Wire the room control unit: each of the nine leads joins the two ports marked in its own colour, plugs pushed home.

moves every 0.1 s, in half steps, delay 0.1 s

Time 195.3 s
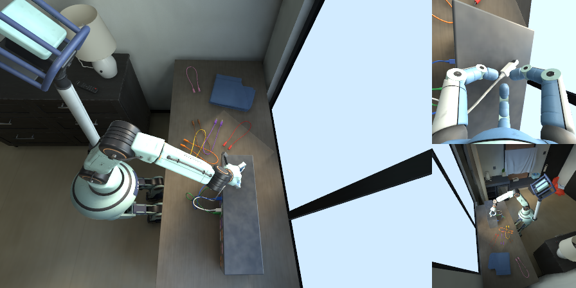C563 R533738334543582537587471461023t500480633i517510632m483510633e429651327

R507516503
R502510502
R500510502
R500512500t500505500i496498500m504497500
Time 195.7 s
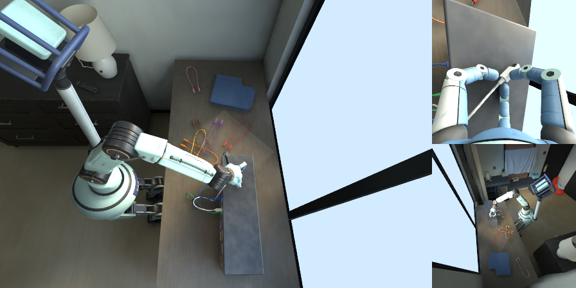C563 R534741334544582537587472460023t500481632i517510632m483511633e431652327

hold
hold
R504510501t500504500i500499500m504496500
Rt500504500m504497500
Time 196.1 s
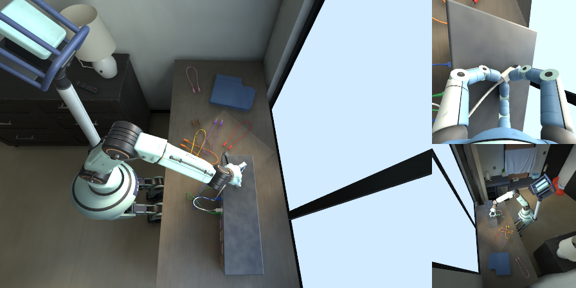C563 R534741334544582537587472460016t500485632i515509632m487508633e431652327

Rt500504500m504497500
Rt500502500i500501500m500500499
Rt500502498i496498498m504497497
Ri495497497m505496496
R502502502
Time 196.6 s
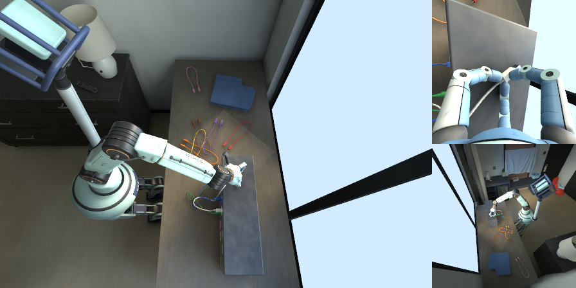C563 R534741334544582537587471460014t500488632i515509632m488508633e431652327

R502496502
R500490502i498499500
R500484502t500503499i498499500
R500480500t500503499m502498499
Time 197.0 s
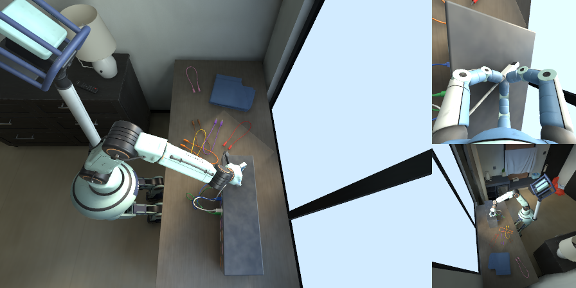C563 R535739335544582537587471460008t500488631i512506630m491505631e430652328

R500478500
R500480500t500503498i497499499m504497498
R500486500t500504497i497498498m505496496
R500492500i496498498
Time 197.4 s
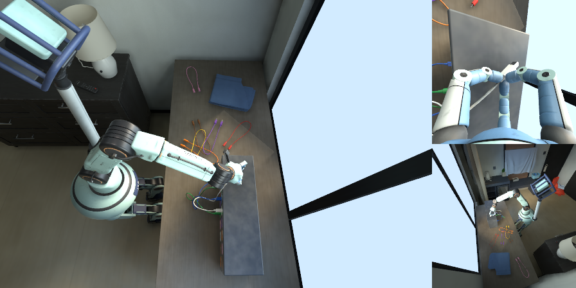C563 R534735335544582537587471460007t500489632i510506630m491506632e429651328

Ri497498498
Ri498499499
hold
R499500496502500500500t500505497m506495496
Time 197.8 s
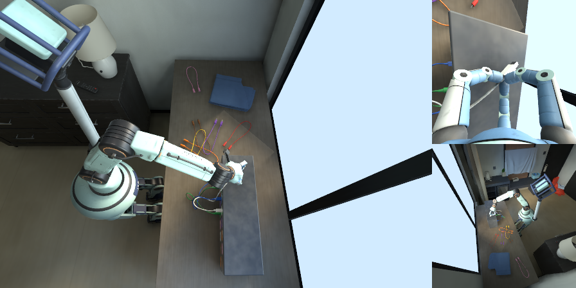C563 R534735335544582537587471460005t500489631i508504628m491506632e428651328

R486492480511502504500t500506497i497499499m508495495
R472484460520504509500
R461482444527504511500i497499499m508494494
R456484437531504513500t500506496i497498499m509493493
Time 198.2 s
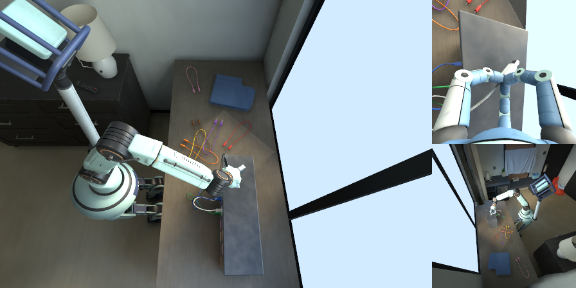C563 R530732329541580544587479456002t500490632i507504628m492506632e428651325

R453490433533506512500t500507496i495498498m510492492
R453494431535506514500t500508495i494497497m511492491
R453498431535506514500t500509494i494497496m512491490
R453502433535508512500t500509494i494497496
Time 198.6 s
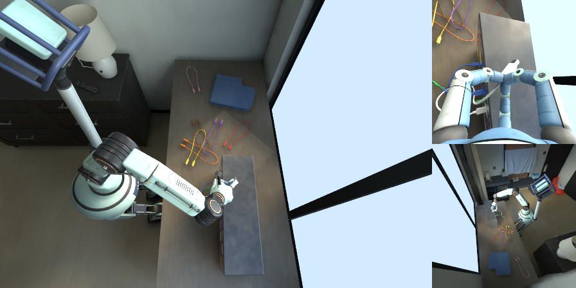C563 R520730315537570561586499450001t500491632i506503628m493507633e428652317

R453508435535510512500
R458512439533510512500
R461518442533510512500t500508495i495497497m510491491
R463520444532510510500t500507495i496498498m509492492
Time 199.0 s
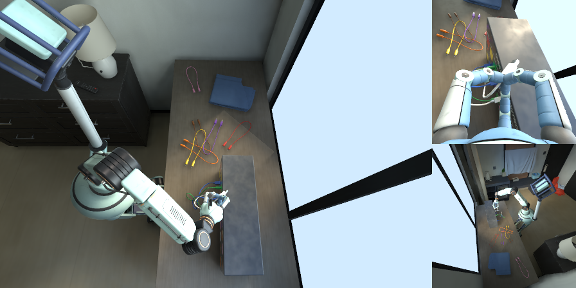C563 R510731302536556575582520446001t500491632i506503628m493507633e429656306

R465524445534512510500t500507496i497498499m509492493
R468526447533512512500
R472526450531514513500
R475526454533516512500
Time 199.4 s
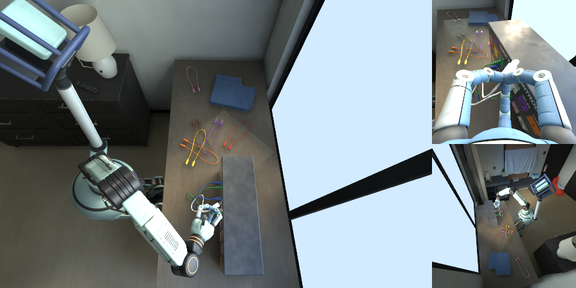C563 R503736290539539583574540446001t500491633i506503629m493507633e431663294

R478528457532516510500i496498497
R482528459530516511500
R486528460529518513500
R489530461529520513500
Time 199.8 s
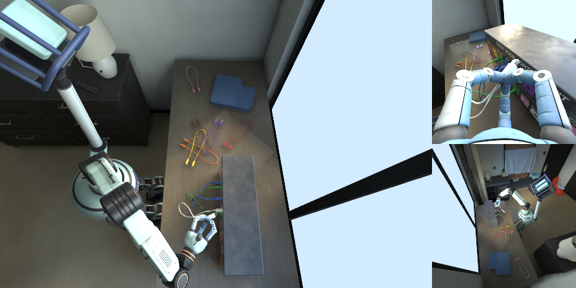C563 R499741280547523585563558449001t500491633i506503629m493507633e432671283

R491528463528520511500
R495528464529520513500
R498528468529520513500
R500530469527520511500
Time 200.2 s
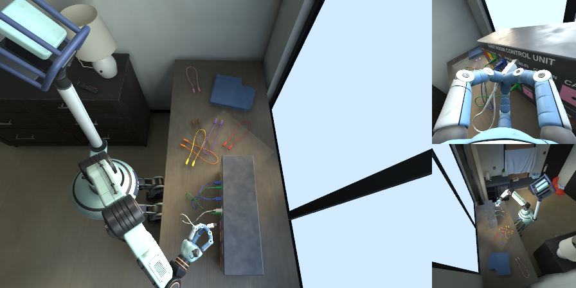C563 R498747271559508580548576456001t500491633i506503629m493507633e432680274

R505542471527520511500
R507558472525520512500
R505582483516514507500
R503596493
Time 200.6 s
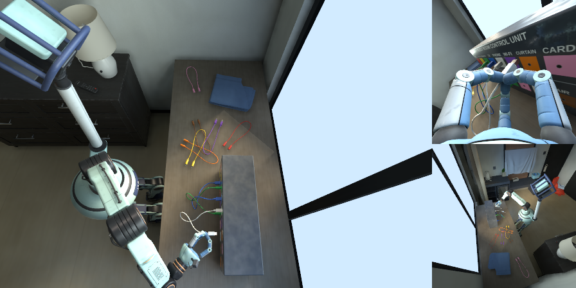C563 R499760266569500573537586465001t500491633i506503629m493507633e433691268

R504598499
R504590501500500502500
R505576503
R504562501
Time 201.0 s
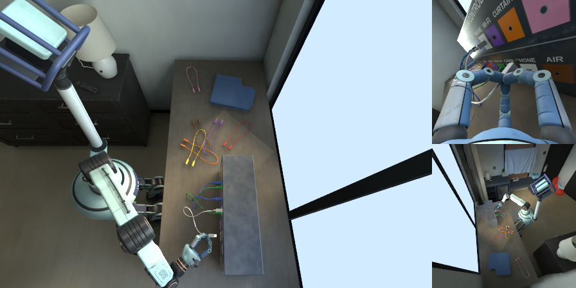C563 R500777265569500572537586466001t500491633i506503629m493507633e436704264

R504546501
R504530501
R504516501
hold
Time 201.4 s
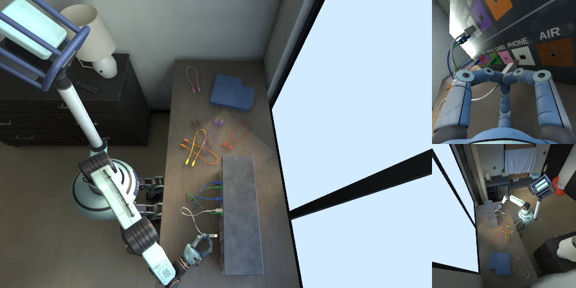C563 R501786266569500572536586465001t500491633i506503629m493507633e437713263

hold
hold
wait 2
R508498497503502508500
R515496493506502513500
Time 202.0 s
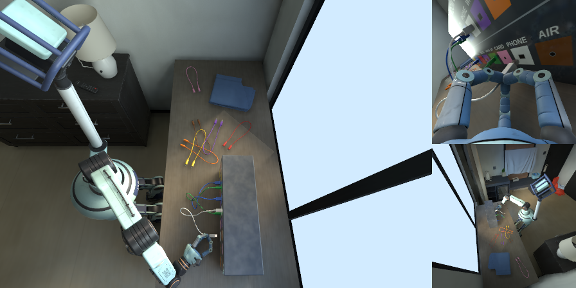C563 R501787266569500572536587465001t500491633i506503629m493507633e438714263

R515496495
R512498500503500504500
R510500500
R510500500
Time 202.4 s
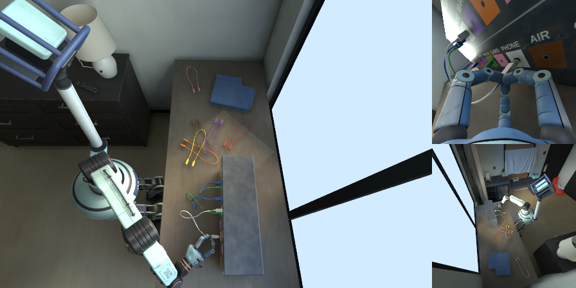C563 R505786265570502572530590468001t500491633i506503629m493507633e438714263

R510500500
R512500500t500508494i495498497m510492491
R512500500t500509494i494497496m512491490
R514500501t500510494i493497496m513491489
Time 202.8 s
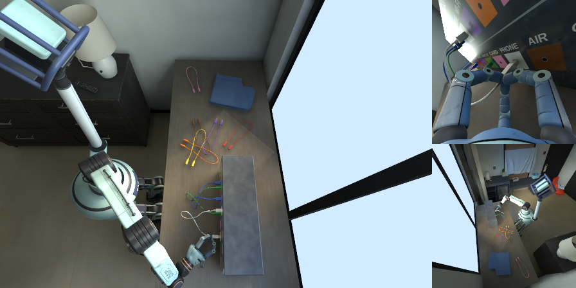C563 R505786265569502572530590468001t500491633i506503629m493506633e439714263

Rt500511493i493496495m513490488
hold
hold
hold
